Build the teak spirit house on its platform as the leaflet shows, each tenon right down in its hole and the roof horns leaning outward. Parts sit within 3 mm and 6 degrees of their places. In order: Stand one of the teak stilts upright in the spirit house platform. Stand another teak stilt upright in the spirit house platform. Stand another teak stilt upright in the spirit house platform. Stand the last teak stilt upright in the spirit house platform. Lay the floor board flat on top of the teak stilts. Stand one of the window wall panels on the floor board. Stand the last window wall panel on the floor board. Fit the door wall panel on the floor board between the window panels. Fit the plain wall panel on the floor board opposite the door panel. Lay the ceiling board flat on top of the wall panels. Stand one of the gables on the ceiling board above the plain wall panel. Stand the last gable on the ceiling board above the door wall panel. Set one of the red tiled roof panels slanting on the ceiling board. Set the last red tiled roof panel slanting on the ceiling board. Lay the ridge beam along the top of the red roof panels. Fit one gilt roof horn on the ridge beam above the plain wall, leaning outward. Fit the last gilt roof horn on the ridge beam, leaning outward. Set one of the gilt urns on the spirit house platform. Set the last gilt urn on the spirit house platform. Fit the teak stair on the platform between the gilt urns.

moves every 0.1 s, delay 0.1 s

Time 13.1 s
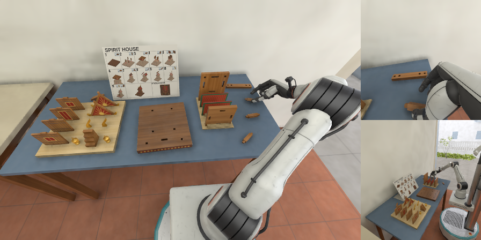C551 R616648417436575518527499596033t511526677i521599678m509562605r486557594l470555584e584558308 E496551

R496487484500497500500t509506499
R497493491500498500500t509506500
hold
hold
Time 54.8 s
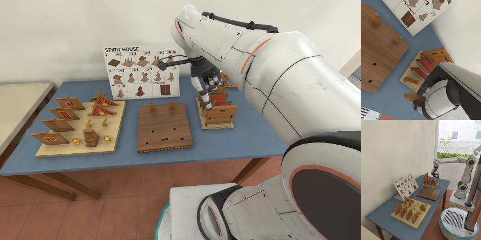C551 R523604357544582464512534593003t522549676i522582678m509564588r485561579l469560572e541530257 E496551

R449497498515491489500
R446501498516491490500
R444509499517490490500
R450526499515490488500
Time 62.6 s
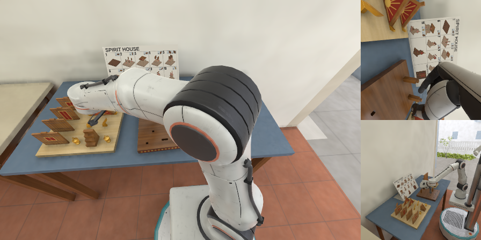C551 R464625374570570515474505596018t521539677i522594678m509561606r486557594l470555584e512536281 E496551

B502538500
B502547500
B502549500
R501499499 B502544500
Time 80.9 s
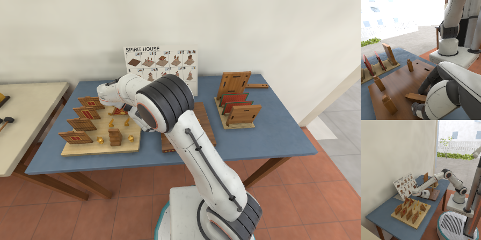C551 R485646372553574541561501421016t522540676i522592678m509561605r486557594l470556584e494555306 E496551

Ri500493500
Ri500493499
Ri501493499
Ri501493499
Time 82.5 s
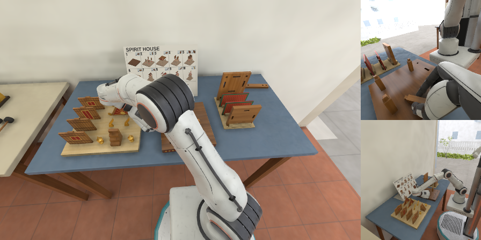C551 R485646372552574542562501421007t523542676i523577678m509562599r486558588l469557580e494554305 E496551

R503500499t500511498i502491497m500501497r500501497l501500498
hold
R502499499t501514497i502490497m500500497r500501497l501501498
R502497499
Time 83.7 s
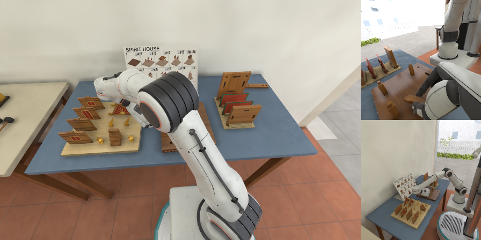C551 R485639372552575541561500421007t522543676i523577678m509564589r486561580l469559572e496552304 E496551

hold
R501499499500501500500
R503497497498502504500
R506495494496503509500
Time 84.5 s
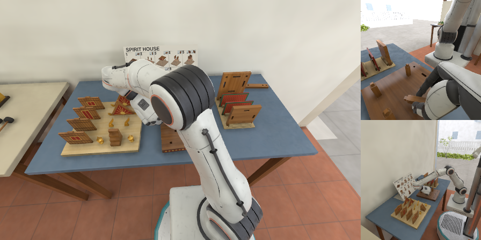C551 R488637368534590528553507415007t522543677i523577679m509564589r486561580l469559572e507544300 E496551

R511492493491506521500t502516496i503484494
R511493493491506521500t502518495i503483493
R511494493491506520500t502515496i502485494
R511494494491506519500t502517495i503482493
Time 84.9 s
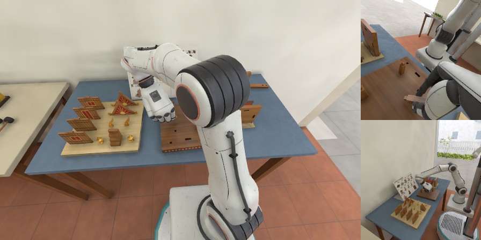C551 R491635364509598515543510410006t523543677i524577678m509564589r486561580l469559572e518539297 E496551

R510495494491506519500t502515496i502485494
R510496494491506519500t501509498i501491497m500500499l500500499
R511496494492506518500t501508498i501492497
R511496493492506518500l501500500
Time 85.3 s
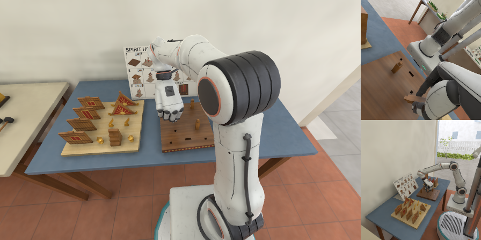C551 R493633361482598503532509406006t523543677i523577678m509564589r486561579l468560572e526537296 E496551

R511497493492506519500t501509498i501490497
R511497493492506519500i501491497
R511497492491507519500i501490497
R512498490491507520500i501491497m500500501
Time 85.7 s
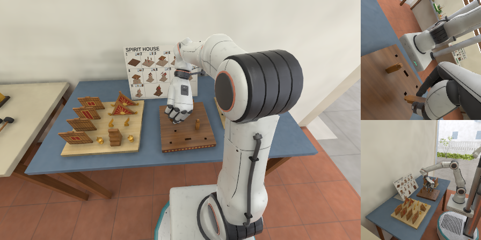C551 R496631358454589495521505402007t523543677i523577678m509564588r486561579l469560572e533537297 E496551

R511501491492506519500t502511497i502489496
R510504492492505517500t501509498i501491497
R506510495495503511500t501510498i501490497
R502513498497502506500t501509498i501491497
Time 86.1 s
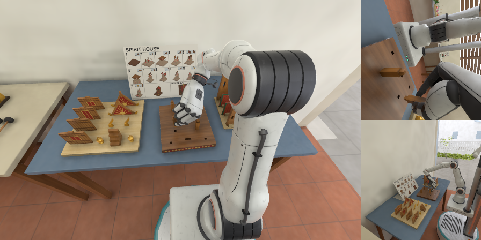C551 R499632354432572491511498401007t523543677i523577678m509564589r486561579l469560572e537538300 E496551

R500508499
hold
R501499499i502490496
Ri502491497
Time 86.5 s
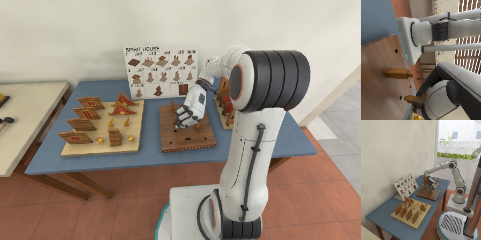C551 R499635354429570490510496401007t523543677i523577678m509564589r486561579l469560572e538539302 E496551

hold
hold
hold
hold
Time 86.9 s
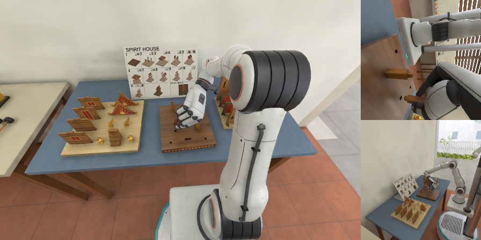C551 R499635354429570490510497401007t523543677i524577678m509564589r486561579l469560572e538539302 E496551

R500500499
R500502499501499501500
R500504499502498502500
R501505499502498502500
R501505499502498501500
R501505499
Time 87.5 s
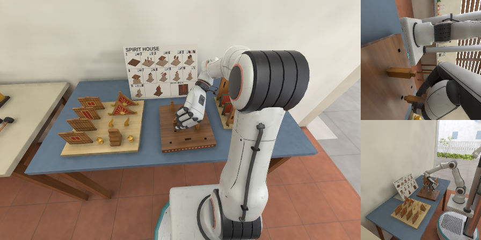C551 R499637354428569490513499401007t523543677i524577678m509564589r486561579l469560572e538539302 E496551

R500504499
R500503499
R500503499
R501504499
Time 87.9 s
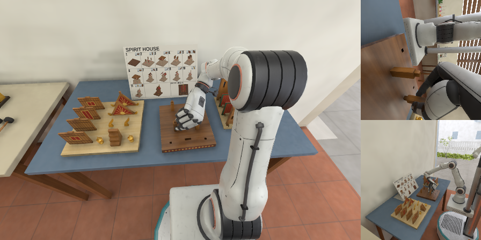C551 R499639354428569490514500401007t523543677i524577678m509564589r486561579l469560572e537539303 E496551

R501504499
R500504499
R500505499
R501505500
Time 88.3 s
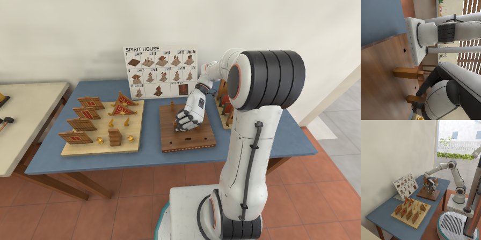C551 R499641354428569490514500401007t523543677i524577678m509564589r486561579l469560572e537540304 E496551

R501504500
R500498499i501491497
hold
hold
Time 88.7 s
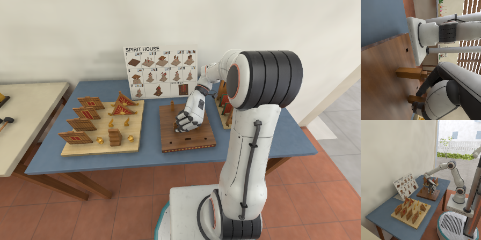C551 R499641354428569490514500401007t523543677i524577678m509564589r486561579l469560572e537540304 E496551

hold
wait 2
Rt501504499i501496499
Rt500499500i500501500
hold
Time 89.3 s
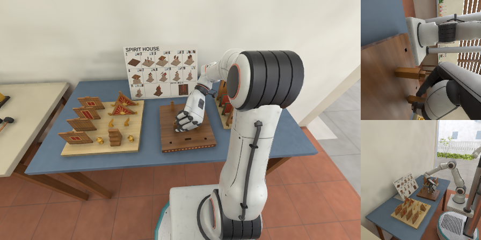C551 R499641354428569490514500401008t523542677i524578678m509564589r486561579l469560572e537540304 E496551

Rt500498500i500502500
Rt500498500i500502500
Rt500497500i499503500
Rt500493500i498512500m500498504r500497504l501498504
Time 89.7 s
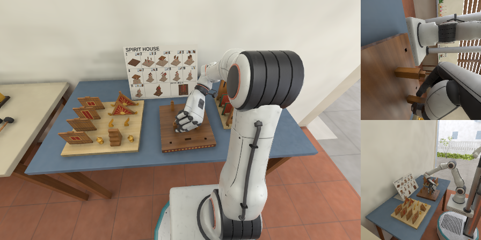C551 R499641354428569490514500401013t523539677i523581678m509564589r486561580l469559572e537540304 E496551

Rt499495500i498513500m500499505r500498504l500498504
Rt499499500m500499510r500497509l501497508
Rt499503500m499500507r500499506l500499505
Rt499504500l501499503
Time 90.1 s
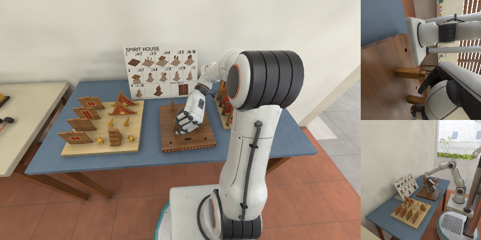C551 R499641354428569490514500401020t522537677i522593678m509562599r486558588l469556580e537540304 E496551

Rm500500503r500500503l501500502
Rm500500503r500500503l501500502
Rm500500503r500500503l500500502
Rm500500503r500500503l500500503
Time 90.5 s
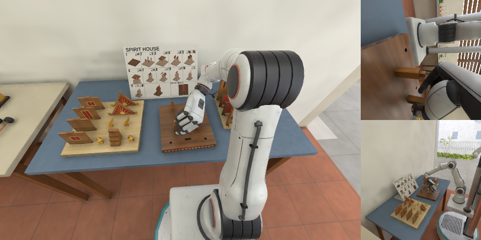C551 R499641354428569490514500401018t521539677i522594678m509562602r486558592l469556582e537540304 E496551

R504495500m500500503r500499502
R509487501m500500503
R513480501501499500500
R515475501502499500500
R516471503506496501500
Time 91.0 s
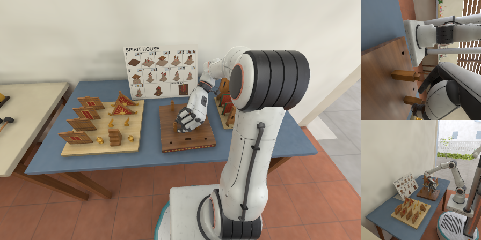C551 R503635354428569490514501401018t521539677i522594678m509562605r486557593l469556584e539538300 E496551

R517470505512492502500
R520475509518488502500
R526483515522486502500
R529489518521486502500
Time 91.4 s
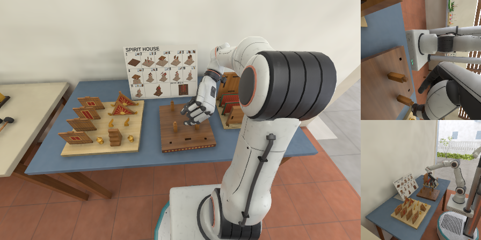C551 R513623359427568497529527408018t521539677i522594678m509562605r486557593l469556584e540535292 E496551

R528492517519488502500
R526494516519489502500
R525496516517490501500
R524496515515492500500
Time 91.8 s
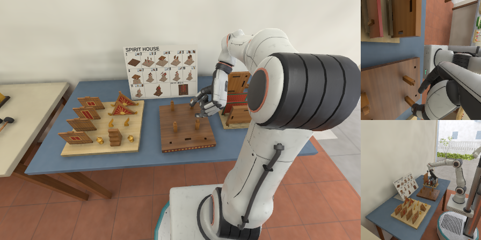C551 R523621366425566501542549423018t521539677i522594678m509562605r486557593l469556584e541533288 E496551

R519497513511494500500
R513498508507497500500
R506499503503499500500
hold
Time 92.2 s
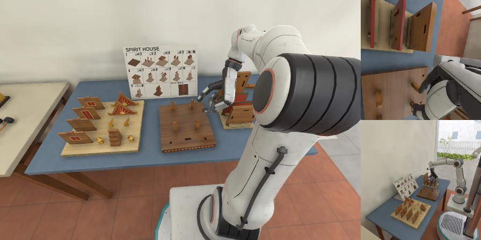C551 R530620371424565504547559434018t521539677i522594678m509562605r486557593l469556584e542533287 E496551

hold
hold
hold
R500500500
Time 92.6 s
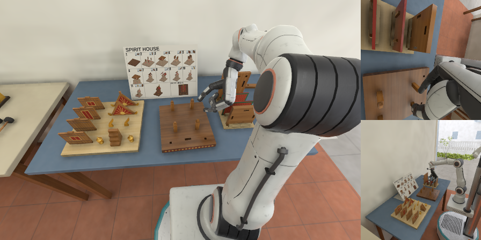C551 R530620371424565504547559434018t521539677i522594678m509562605r486557593l469556584e542533287 E496551

R499500500
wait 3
Rt500499500i500503500m500500501
Rt500488502i500515502m499498513r500500504l501499501
Rt500470503i500533503m497515545r499503537l502495519
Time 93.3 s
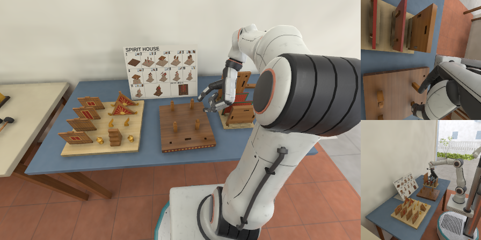C551 R530620371424565504547559434023t521536677i522599679m509561610r486557594l470556585e542533287 E496551

Rt500455499i504541500m495555565r495539572l499512554
Rt501463497i505530497m496583552r494577570l491558566
Rt500475496i507522496m500569524r496579537l488588540
Rm502535503r501551507l492569507
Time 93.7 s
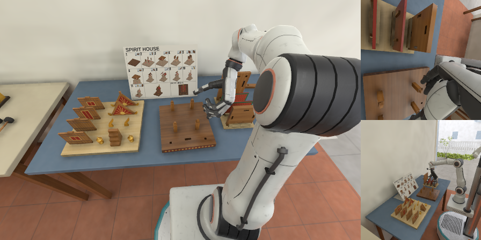C551 R530620371424565504547559434121t521492677i526639679m504628678r480613673l465590653e542533287 E496551

Rt500496499m501511500r502523498l499536491
Rr501511498l501513494
R502493500502499500500t500507501i500490501m500494500r500495499l501495502
R505481501506497501500t500512501i500484501m500488499r500490499l500493504
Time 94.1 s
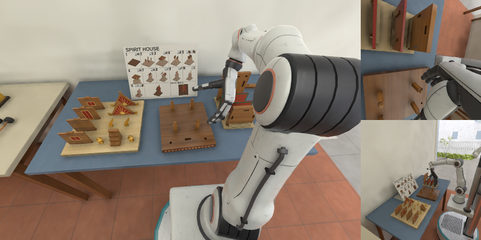C551 R530619371424565504547559435137t521485675i529648677m506649678r482649673l461645647e542533286 E496551

R513469506511494501500t500512501i500486501m500489500r500489500l500493503
R524463513516490502500t500512500i501488500m500489500r500489500l500496502
R534465520519487503500t500512500i501488500m500488500r500488500l500495502
R543468526523486503500t500512500i500488500m500488500r500488500l500491504
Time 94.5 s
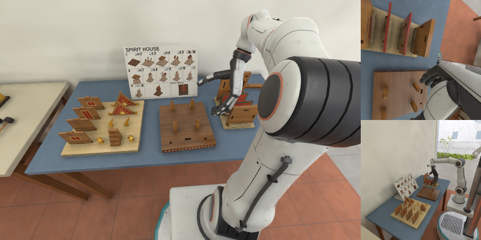C551 R538606376422562507553571453108t521501677i530628678m506633678r482633673l461635652e543532283 E496551

R547474529526485503500t500512500i500488500m500488500r500488500
R547480529527485503500t500511500i500488500m500488500r500488500l500491502
R547484528528485503500t500510500i500488500m500488500r500488500l500488500
R546486527528485503500t500510500i500488500m500488500r500488500l500489500
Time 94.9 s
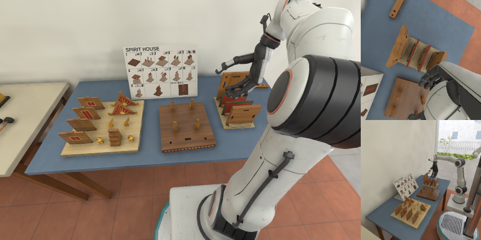C551 R557595388417555510555583495077t521516677i530612678m506617678r482617673l461623656e549533285 E496551

R545487527528486503500t500509500i500495500m500488500r500488500l500490499
R544488527527486503500t500509500i500495500m500490500r500495500l500489500
R543488527527486503500t500508500m500495500r500495500l500495500
R544489528528486504500t500503500m500497500l500495500
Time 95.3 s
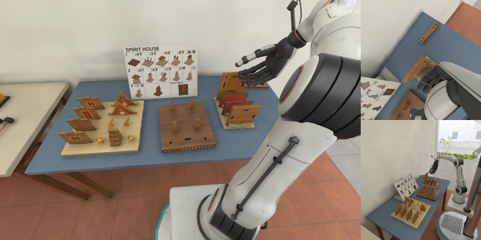C551 R577589400413548509547578541054t521528677i530603678m506603678r482605673l461608655e560538293 E496551

R544492528527487504500t500499500m500499500
R544495528527487504500t500503500i500498500m500498500
R538500525524488504500t500502500i499500500m500499500
R533507522521490504500t500504500i500499500
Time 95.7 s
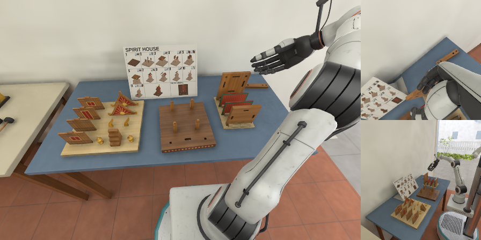C551 R595586412409541505530556577049t521531677i530600678m506601678r482602673l461605655e577551305 E496551

R528511520518491504500t500501500i500501500m500501500
R524521518519491504500
R517539514522489504500t500499500
R509553509523487505500
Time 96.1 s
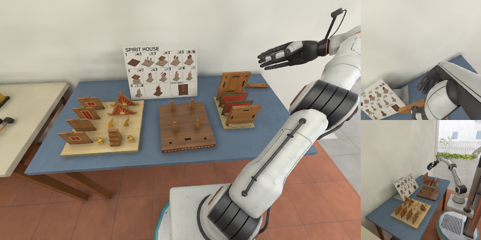C551 R608596420407538499511528595048t522532677i530601678m506601678r482602673l461605655e591571316 E496551

R501557505521488505500
R496552501518491504500
R492541499512494503500
R492526499507497502500
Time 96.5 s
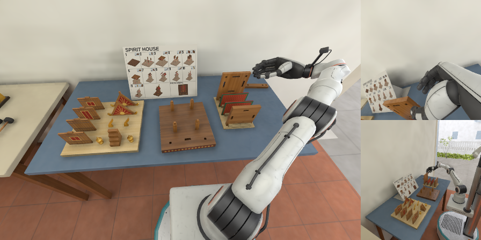C551 R608616421406535495495504600048t521532677i530601678m506601678r482602673l461605655e597586320 E496551

R495511499
hold
hold
hold
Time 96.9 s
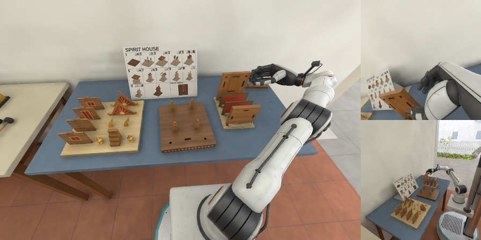C551 R606621421406533494494499600048t521532677i530601678m506601678r482602673l461605655e597586321 E496551

hold
hold
R498498499
hold
R499499499500499499500
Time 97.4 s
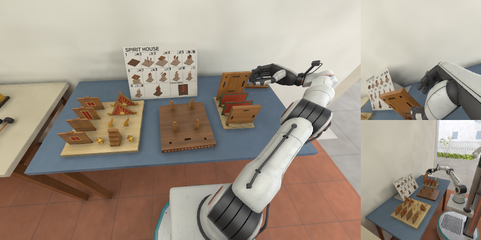C551 R606621421406534494494500600048t521532677i530601678m506601678r482602673l461605655e597586321 E496551

hold
R498499499500500500500t500502500i500498500m500498500r500498500l500498500
R492501498t500506500i500495500m500495500r500495500l500495500
R485504496i500495500m500495500r500495500l500495500
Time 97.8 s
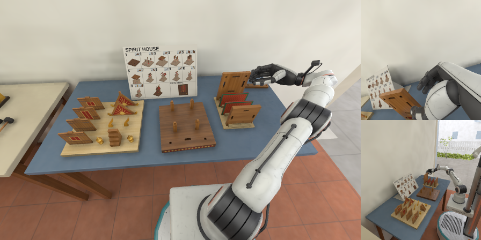C551 R604622421406534494493500600041t522535677i530598678m506598678r482599673l461602655e596585321 E496551

R477508494t500504499i500498500m500499500
R473509493t500501500i500499500m500499500
R471510495
R471510496
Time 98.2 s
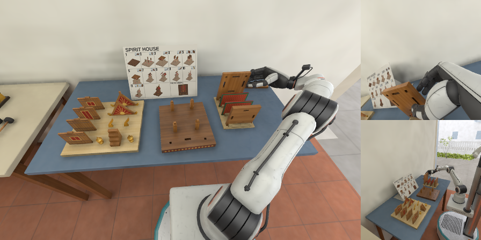C551 R592626419406534494494500600038t522537677i530596678m506596678r482597673l461600655e590575319 E496551

R471509497
R472508496
R477507497
R483505498
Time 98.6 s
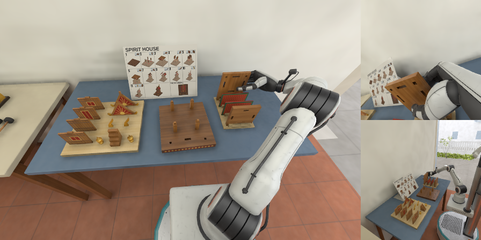C551 R583630418406534494494500600038t522537677i530596678m506596678r482597673l461600655e585568319 E496551

R490503498
hold
hold
Rt500502500i500498500m500498500r500498500l500498500
Rt500505500i500495500m500495500r500495500l500495500
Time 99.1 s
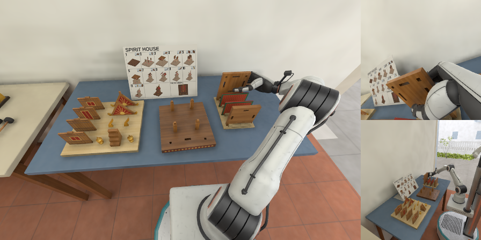C551 R580631418406534494493500600037t522537677i530596678m506596678r482597673l461600655e584567318 E496551

Ri500495500m500495500r500495500l500495500
Rt500505500i500495500m500495500r500495500l500495500
Rt500504500i500495500m500495500r500495500l500495500
Rt500504500i500495500m500495500r500495500l500495500
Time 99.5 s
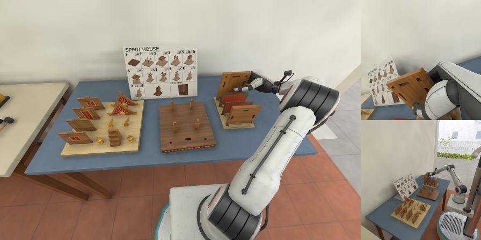C551 R580631418406534494493500600026t522543677i530590678m506590678r482590673l460593655e584567318 E496551

Rt499504500i500494500m500495500r500495500l501495500
Rt499505500i500495500m500495500r500495500l501495500
Rt500505500i500494500m500500499r500494500l500495500
Rt500505500i500494500m500501500r500499500l500495500
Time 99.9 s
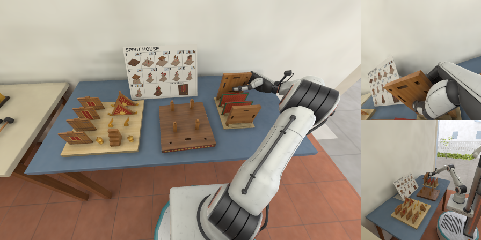C551 R580631418406534494493500600015t521548677i530583678m506584678r482585673l461587655e584567318 E496551

R499499499t501505498i500497499m500497499r500498499l500495500
Rt501513496i500494497m500495499r501496498l500499500
Rt502519493i499491496m500494498l501499500
Rl501498500
